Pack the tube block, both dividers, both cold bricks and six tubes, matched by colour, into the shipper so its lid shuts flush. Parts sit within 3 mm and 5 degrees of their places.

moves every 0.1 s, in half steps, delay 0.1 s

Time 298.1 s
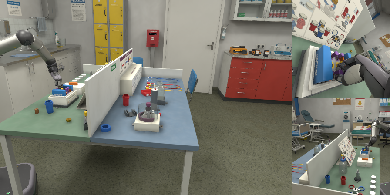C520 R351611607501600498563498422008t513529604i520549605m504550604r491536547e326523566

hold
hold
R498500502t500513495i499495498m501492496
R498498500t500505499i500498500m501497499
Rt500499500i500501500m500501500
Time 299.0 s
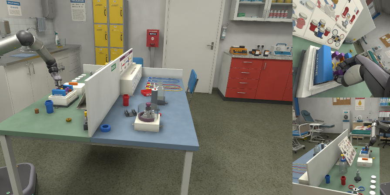C520 R351611607501600499563498422015t513525605i520553605m503553605r491536547e326523566

R500470500i500505500m501504500r500499504
R500458500m502503500r500499504
R498454500i500502500r500499505
R498466500r500499504
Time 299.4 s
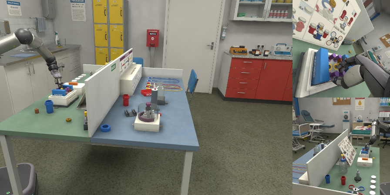C520 R351606607501600499563498422024t513521605i520557605m505557605r492535551e326521565

Rr500499504
hold
hold
hold
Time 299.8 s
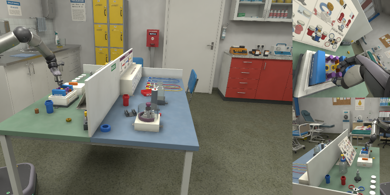C520 R351603607501600499563498422025t512521605i520558605m505558605r492534555e325518564

R504488491500498500500t500498500i500502500m500502500
R512478480
R526474463500496500500e507484457
R538478447500494498500e512484443
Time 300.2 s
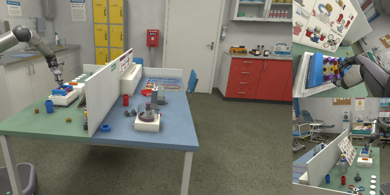C520 R353601604501600499564498423028t512519604i520560605m505560605r492534555e325516561

R555482426500490498500e514484425
R564486411502488498500e512482415
R572488401502486498500e508486406
R576492396502484498500e505492401
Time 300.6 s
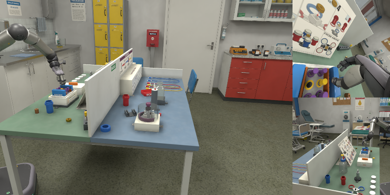C520 R364598590502600500569499427029t512519604i520560605m505560605r492534555e327514547

R578494394502482498500e503498400
R578496392502480498500e501504402
R578498392500480498500e496508405
R578500392500480498500e493516408
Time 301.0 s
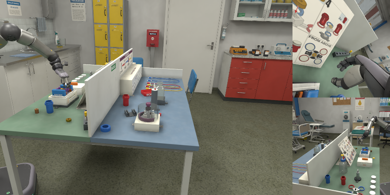C520 R377598573502600502576500435029t512519604i520560605m505560605r492534555e328513533

R578504394503478497500e492522412
R580506394503478497500e491526418
R578510394502480498500e491530427
R578512394502480498500e493536435
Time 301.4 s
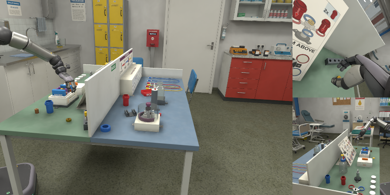C520 R393599552503600504584500446029t512519604i520560605m505560605r492534555e326518515

R578516396502482498500e495538446
R578518396502482498500e499544455
R575522398502484498500
R572526401500486498500
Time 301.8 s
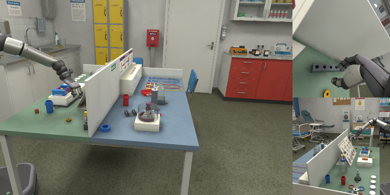C520 R405602536502600506589501455029t512519604i520560605m505560605r492534555e326523508

R566528410500488498500
R560526423500490498500
R546522438
R532518454
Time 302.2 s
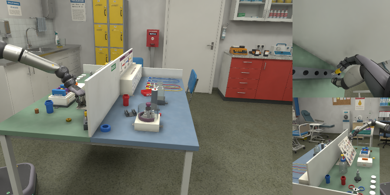C520 R418607519502600507592501461029t512519604i520560605m505560605r492534555e328533505

R518510475
hold
R502498500
hold
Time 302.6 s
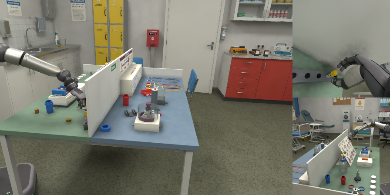C520 R420609516502600507592500462029t512519604i520560605m505560605r492534555e329536506

hold
R505506497
R510514494500500498500
R510522494
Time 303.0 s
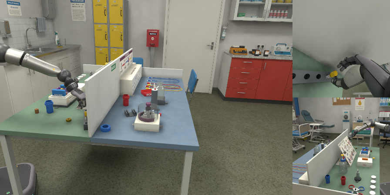C520 R421610515503600507592500462029t512519604i520560605m505560605r492534555e330537507

R505528495
R502528498
R500526500
R498516502
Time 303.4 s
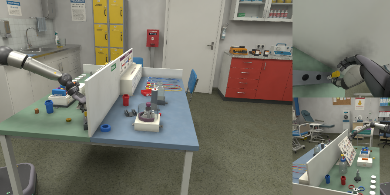C520 R422615515503600507592500462029t512519604i520560605m505560605r492534555e331539508

hold
hold
hold
R498498502t500505500i500496500m500497500
Rt500506500i500495500m500496500
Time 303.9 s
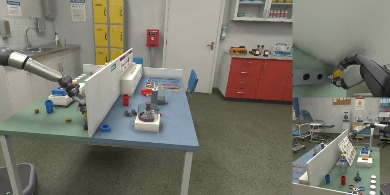C520 R422616515503600507592500462029t512519604i520560605m505560605r492534555e332541509

hold
Rt500505500i500495500m500496500
Rt500504500i500495500m500496500
Rt500504500i500495500m500496500
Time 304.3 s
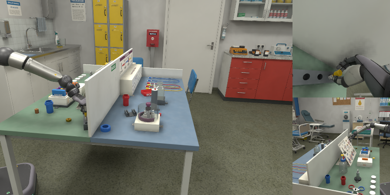C520 R422616515503600507592500462018t512525605i520555605m505556605r492534555e332541509

Rt500504500i500495500m500496500
Rt500505500i500495500m500496500
Rt500501500i500498500m500501500
Rt501507498i499497499m500498499r500500499
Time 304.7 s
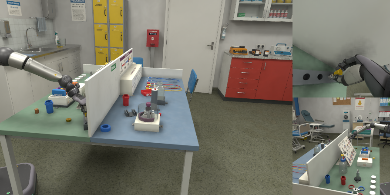C520 R422616515503600507592500462011t513527605i520550606m505552605r492534555e332541509

Rt501514495i498495498m500495498r500500497
Rt502515494i498494497m500493497
Rt501511496m500495498
Rr500500498
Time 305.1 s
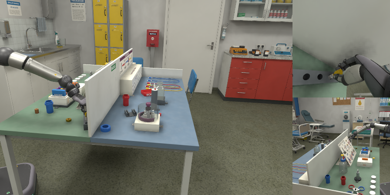C520 R422616515503600507592500462009t513530604i520550605m506552605r492534553e332541509

Ri499494498r500500498
Rr500500498
hold
Rr500500498
R498494502
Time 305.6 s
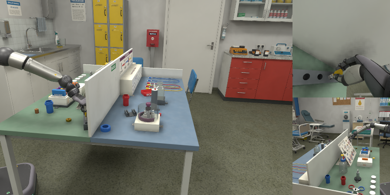C520 R422616515503600507592500462009t513529604i520550605m506552605r492534550e332541509

R498480502
R498460502r500501498
R498438502e487478483
R496426501
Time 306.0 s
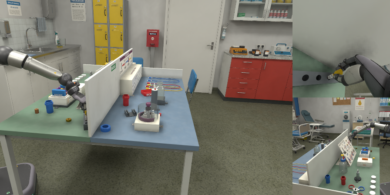C520 R423611515503600507592500462009t513529604i520550605m506552605r492534548e331538508

R493424505500498500500
R492430509498494500500r500501499
R489436514498490500500
R486440519500490500500
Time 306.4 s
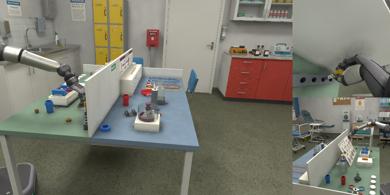C520 R422600516503600506593499463009t513529604i520550605m506552605r492535547e328534505

R480442524500490500500
R477446530500488500500
R472450537500486500500
R469454540500486500500e480482479
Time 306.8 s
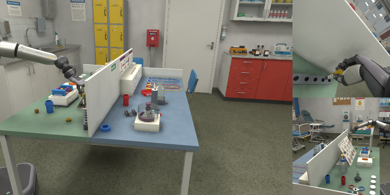C520 R418590521503600507596499471009t513529604i520550605m506552605r492536547e324528502

R466458546500486500500e480484479
R463462549500484500500e481486482
R459466557500482500500e483484486
R456470560500480500500e483486486
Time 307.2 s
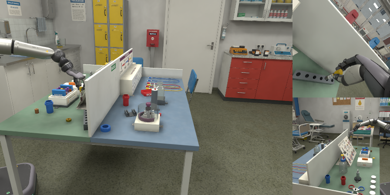C520 R413584528502600507598499479009t513529604i520550605m506552605r492536547e322526499

R453472566500478500500e484486488
R448476571500476500500e484488488
R444478578500474500500e486488491
R441482583500470500500
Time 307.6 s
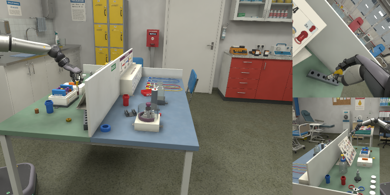C520 R405579539502600507600499492009t513529604i520550605m506552605r492536547e319523497

R438486589500468500500t500510497m499494498r500501500
R433490592500466500500
R430494597500464498500
R427496603500462498500e502488511
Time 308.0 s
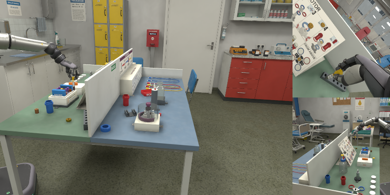C520 R393577556501600507599498514009t512529604i520549605m505551605r492537547e317520497

R424500606500462500500e506488518
R423502608500462500500t500512496m500494497e511486525
R426508605500464500500t500513495i499494498e512484531
R430510599500468500500t501515495i499493498m500493497
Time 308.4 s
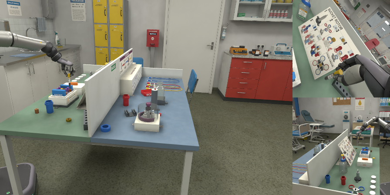C520 R380578575500600507593498536009t512529604i520549605m505551605r492537547e318517501

R433514592502470500500m500493497
R439516585502474500500
R444520578502476500500i499493497
R450522571500480500500e518494541
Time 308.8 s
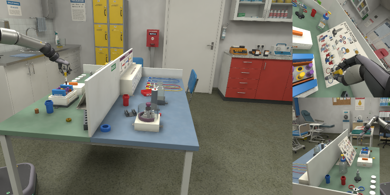C520 R369581590499600507586497551008t512530604i520549605m505551605r492537547e321514509

R454526564500482500500
R459530557500486500500
R463534549500488500500
R468538542502488500500
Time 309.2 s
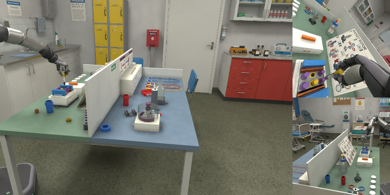C520 R362586600498600507581498559008t512530604i520549605m505551605r492537547e324513517

R474540533502490498500
R480542526500492498500
R486544517500496500500
R491540512
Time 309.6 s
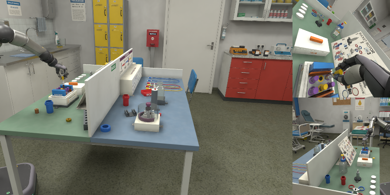C520 R358593605498600507578497563008t512530604i520549605m505551605r492537547e327515522

R496528507
hold
R498502502
hold
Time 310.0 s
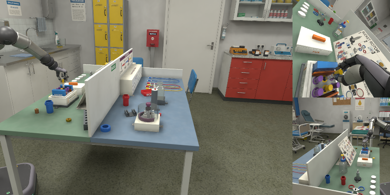C520 R358597606498600507578497563008t512530604i520549605m505551605r492537547e328517523

hold
R498500502500500498500
R498506502499500496500
R497510503499500496500
R497512503
